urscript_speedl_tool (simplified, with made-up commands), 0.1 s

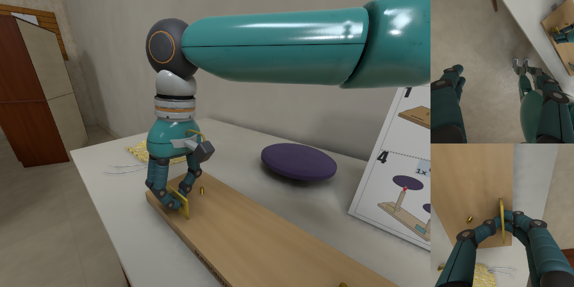R -70 212 249, -7 100 -3, -71 -7 -70, 0, tips 0 -8 145, 12 7 146, -12 7 147. L -343 -87 152, 0 100 0, 100 0 0, 126, tips 0 75 145, 12 -74 147, -12 -74 147. Base. Head 0 23. Camera 266, 0 39 92, 100 0 0

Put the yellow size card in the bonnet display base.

right: speedl(in_tool([0.000, 0.000, 0.000, 0.00, 0.00, 0.00]), a=5)
right: rq_move(255)
right: set_thumb([0.000, -0.012, 0.001])
right: set_index([0.000, 0.022, 0.001])
right: set_middle([0.000, 0.021, 0.001])
left: speedl(in_tool([0.000, 0.000, 0.000, 0.00, 0.00, 0.00]), a=5)
left: rq_move(0)
left: set_thumb([0.000, 0.000, 0.000])
left: set_index([0.000, 0.000, 0.000])
left: set_middle([0.000, 0.000, 0.000])
set_base([0.000, 0.000, 0.00])
set_head([0.00, 0.00])
